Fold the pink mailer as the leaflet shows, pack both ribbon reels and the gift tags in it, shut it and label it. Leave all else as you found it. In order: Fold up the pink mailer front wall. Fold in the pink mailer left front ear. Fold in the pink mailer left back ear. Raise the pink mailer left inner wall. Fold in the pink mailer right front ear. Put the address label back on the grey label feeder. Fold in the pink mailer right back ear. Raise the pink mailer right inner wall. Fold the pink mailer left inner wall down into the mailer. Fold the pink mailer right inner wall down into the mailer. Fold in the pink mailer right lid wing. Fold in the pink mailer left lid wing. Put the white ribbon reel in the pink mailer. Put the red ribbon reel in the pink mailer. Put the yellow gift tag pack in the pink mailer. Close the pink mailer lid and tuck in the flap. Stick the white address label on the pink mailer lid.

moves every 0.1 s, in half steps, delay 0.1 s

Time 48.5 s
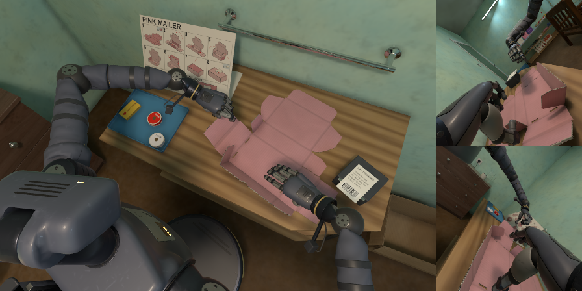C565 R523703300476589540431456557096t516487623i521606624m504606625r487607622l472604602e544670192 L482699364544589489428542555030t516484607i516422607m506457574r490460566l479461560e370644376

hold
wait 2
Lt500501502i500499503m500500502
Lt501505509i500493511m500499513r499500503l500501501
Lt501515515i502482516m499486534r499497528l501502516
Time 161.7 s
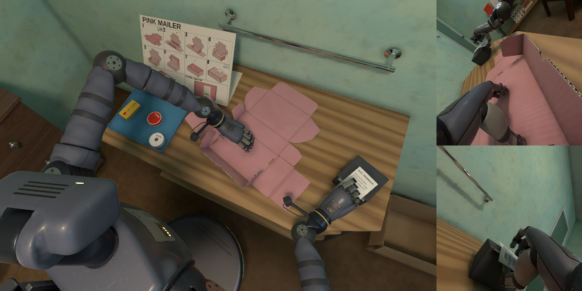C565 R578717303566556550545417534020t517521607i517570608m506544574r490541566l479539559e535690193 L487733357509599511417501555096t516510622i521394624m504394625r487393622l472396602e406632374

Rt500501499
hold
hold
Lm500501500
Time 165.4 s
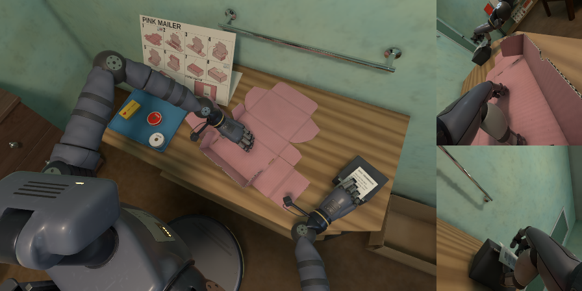C565 R578717303566556550545417534020t517522607i517570608m506544574r490541566l479539559e535690193 L487733357509599511416502555096t516510623i521394624m504394625r487393622l472396602e406632374

hold
Rt500500499
hold
Lm500499500
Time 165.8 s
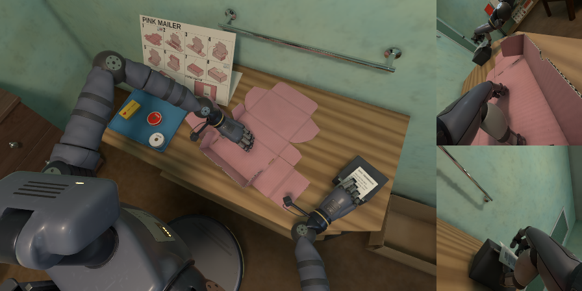C565 R578717303566556550545417534020t517522606i517570608m506544574r490541566l479539559e535690193 L487733357509599511416502555096t516510623i521394624m504394626r487393622l472396602e406633374

hold
hold
Rt500499500 Lm500499499
hold
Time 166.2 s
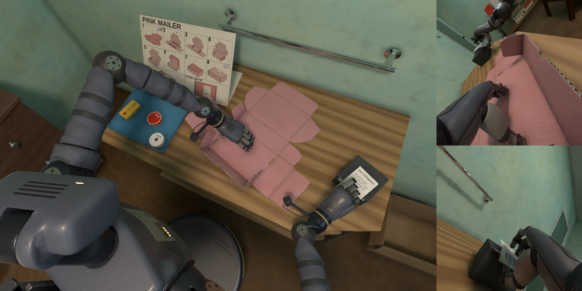C565 R578717303566556550545417534020t517522606i517570608m506544574r490541566l479539559e535690193 L487733357509599511416502555096t516510623i521394624m504394626r487393622l472396602e406633374

hold
hold
Lm500500501
Rt500501501 Lm500501501
hold
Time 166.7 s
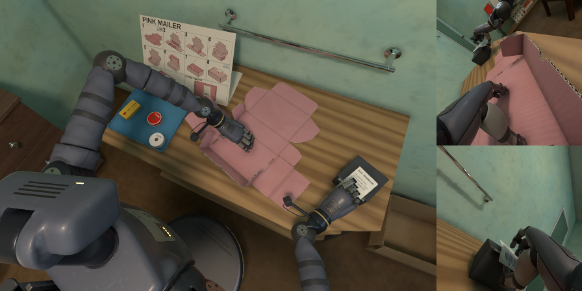C565 R578717303566556550545417534021t517521606i517570608m506544574r490541566l479539559e535690193 L487733357509599511416501555096t516510623i521394624m504393625r487393622l472396602e406632374

hold
hold
hold
Rt500500499
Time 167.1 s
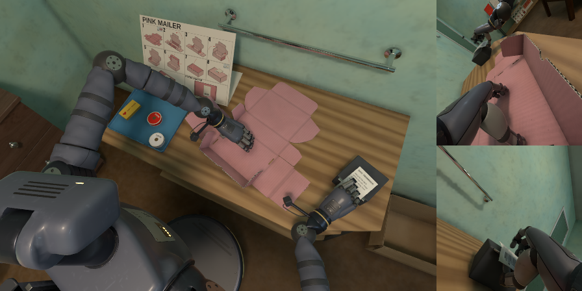C565 R578717303566556550545417534020t517522607i517570608m506544574r490541566l479539559e535690193 L487733357509599511417502555096t516510623i521394624m504393625r487393622l472396602e406632374

hold
hold
Lm499501500
hold
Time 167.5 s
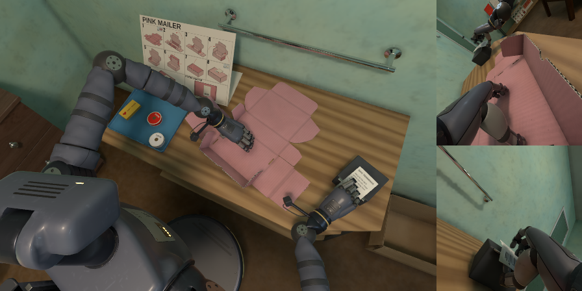C565 R578717303566556550545417534020t517522606i517570608m506544574r490541566l479539559e535690193 L487733357509599511417502555096t516510623i521394624m504393625r487393622l472396602e406632374

hold
Lm500501500
hold
hold
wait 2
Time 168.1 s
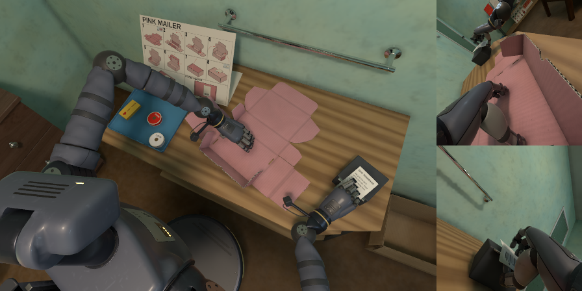C565 R578717303566556550545417534020t517522606i517570608m506544574r490541566l479539559e535690193 L487733357509599511417501555096t516510623i521394624m504393625r487393622l472396602e406632374

hold
Rt500500501
R501502502498500504500
R507504503490500514500
R511504505483500521500 Lm500502501
R510504508481500525500
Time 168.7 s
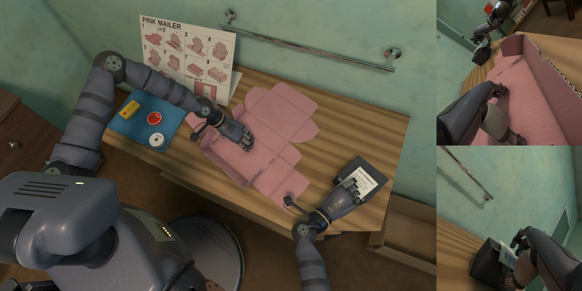C565 R579718303564560548548420536020t517522607i517570608m506544574r490541566l479539559e535689193 L487733357509599511417501555096t516510623i521394624m504393625r487393622l472396602e406632374

R507506507479500527500
R506506505482500523500t500500499
R505508504487500519500
R502508503492500513500
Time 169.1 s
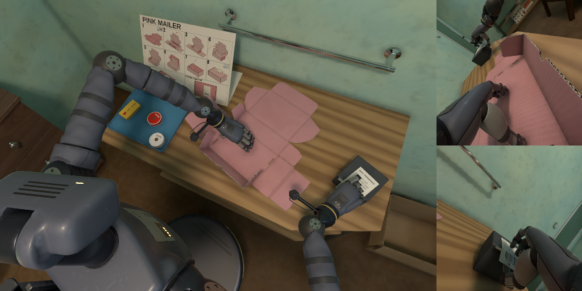C565 R580720304550578538562437547020t517522606i517570608m506544574r490541566l479539559e539683194 L487733357509599511417502555096t516511623i521394624m504394625r487393622l472396602e406633374

R501508502495500506500
R501508502
R503506500
Rt500501500i500498499 Lm501502500
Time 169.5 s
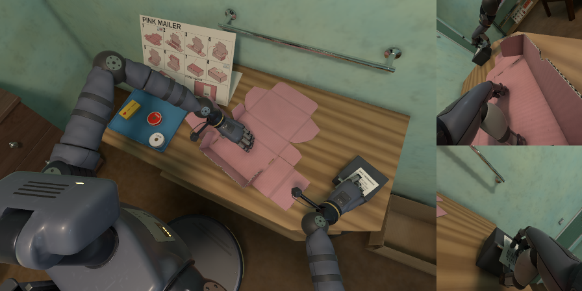C565 R580721304547581535565441549020t517522606i517570608m506544574r490541566l479539559e540683195 L487733357509599511417502555096t516510623i521394624m504394626r487393622l472396602e406633374

Rt500503500i500496499m500500498r500500499l500501499
Rt500504500i500496499m500500497r500500497l501500497
R498502501t500500501i500501501m499500500r500499500l501500500
Rt500500501m500500502r500500502l500500501
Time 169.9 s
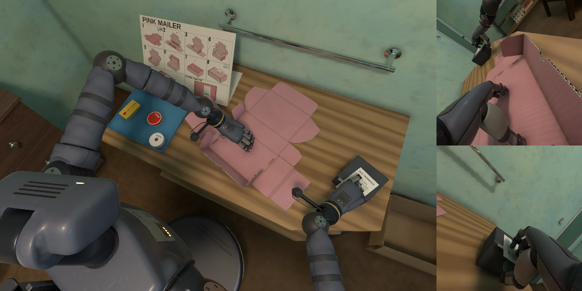C565 R580722304547581535565441549015t517525606i517568607m506544572r490541564l479539558e540683195 L487733357509599511416502555096t516511623i521394624m504394625r487393622l472396602e406632374

Rm500500502r500500502
Rl500500501
hold
Lm500501500
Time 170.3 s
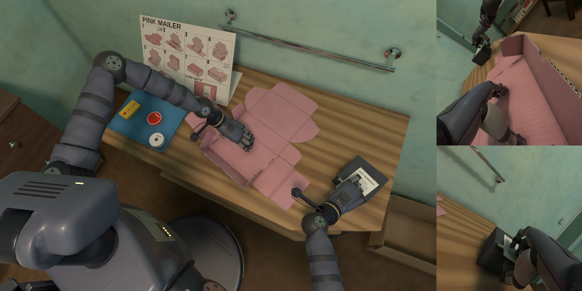C565 R580722304547581535565441549017t517525607i517570608m506544574r490540566l479539560e540683195 L487733357509599511416502555096t516511623i521394624m504394625r487393622l472396602e406632374

hold
hold
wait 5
Lm500501501
hold
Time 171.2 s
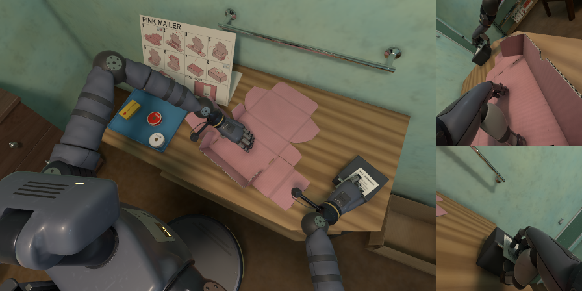C565 R580722304547581535565441549017t517525607i517570608m506544574r490540566l479539560e540683195 L487733357509599511416501555096t516510623i521394624m504394625r487393622l472396602e406632374

Ri499501501
Ri499501500
hold
Lm499501500
hold
Ri499499500
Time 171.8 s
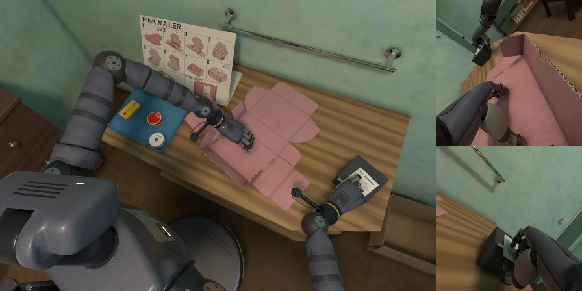C565 R580722304547581535565441549017t517525607i517570608m506544574r490540566l479539560e540683195 L487733357509599511417502555096t515510623i521394624m504394625r487393622l472396602e406633374

Lm500501500
hold
hold
Ri500499500 Lt501497501
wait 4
Ri500498500 Lm500500501
hold
hold
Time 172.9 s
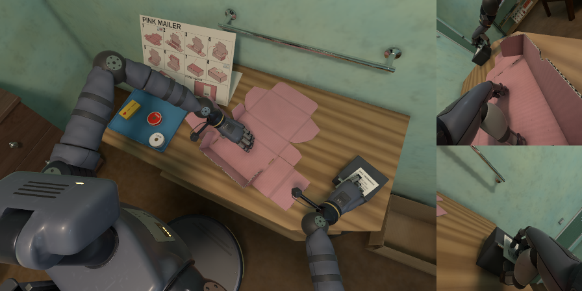C565 R580722304547581535565441549017t517525607i517570608m506544574r490540566l479539560e540683195 L487733357509599511417502555096t516510623i521394624m504394625r487393622l472396602e406633374

Lt501497500
hold
hold
Lm500500499
Lt502497501
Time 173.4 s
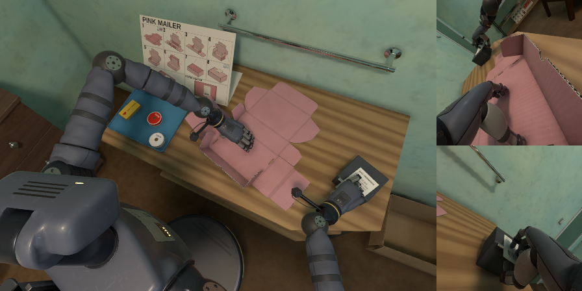C565 R580722304547581535565441549017t517525607i517570608m506544574r490540566l479539560e540683195 L487733357509599511417502555096t516510622i521394624m504394626r487393622l472396602e406633374

hold
Ri500499499
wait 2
Lm500500501
hold
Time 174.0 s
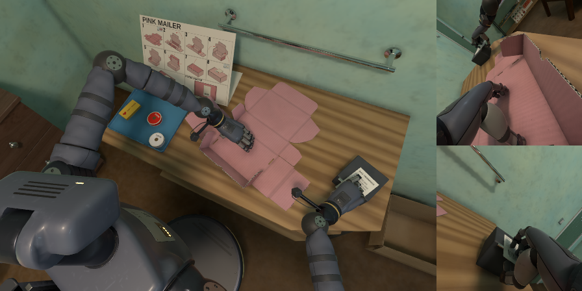C565 R580722304547581535565441549017t517525607i517570607m506544574r490540566l479539560e540683195 L487733357509599511417501555096t516510622i521394624m504394625r487393622l472396602e407632374

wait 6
Ri500499501
Lm500499500
hold
hold
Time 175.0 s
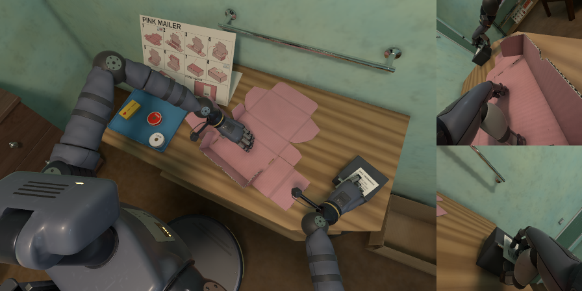C565 R580722304547581535565441549017t517525607i517569608m506544574r490540566l479539560e540683195 L487733357509599511417502555096t516510623i521394624m504394626r487393622l472396602e406633374

hold
hold
Ri500499500
hold
Lm500499499
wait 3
Lm500501501
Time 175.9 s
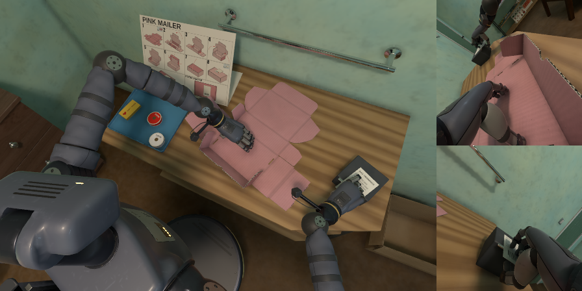C565 R580722304547581535565441549017t517525607i517569608m506544574r490540566l479539560e540683195 L487733357509599511417501555096t516510623i521394624m504393625r487393622l472396602e407632374

hold
Ri500500499
hold
hold
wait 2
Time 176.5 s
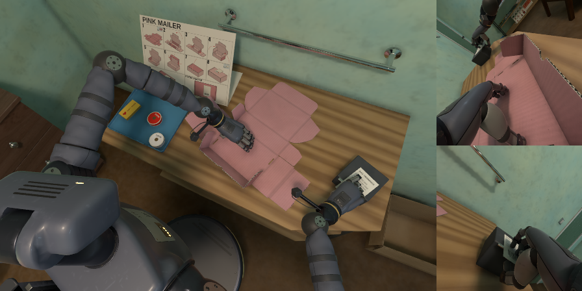C565 R580722304547581535565441549017t517525607i517569608m506544574r490540566l479539560e540683195 L487733357509599511417502555096t516510623i521394624m504393625r487393622l472396602e406632374

Ri499499501
Lm500501500
hold
Lm500502500
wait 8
R500498500 Lm499501501
R495494496i499500500
R486492490i500500499e503484491
